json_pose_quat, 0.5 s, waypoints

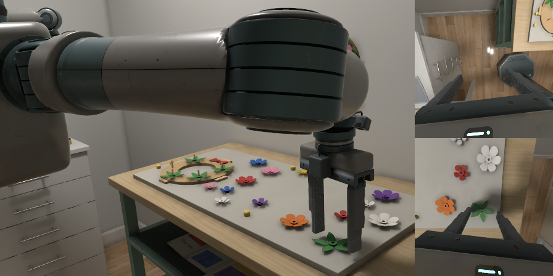R 412 -538 41, 0 0 -100, -25 -97 0, 77. L 352 473 274, 0 0 -100, 0 -100 0, 128. Base. Camera -174 -881 401, 64 73 -23, 74 -67 -9
{"right": {"position": [0.412, -0.538, 0.041], "rotation": [0.001, -0.992, 0.125, 0.001], "gripper": 0.077}, "left": {"position": [0.352, 0.473, 0.274], "rotation": [0.000, 1.000, 0.000, -0.001], "gripper": 0.128}, "base": [0.000, 0.000, 0.000]}

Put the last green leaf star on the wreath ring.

{"right": {"position": [0.412, -0.537, 0.029], "rotation": [0.000, -0.992, 0.123, 0.001]}, "left": {"position": [0.353, 0.473, 0.274]}}
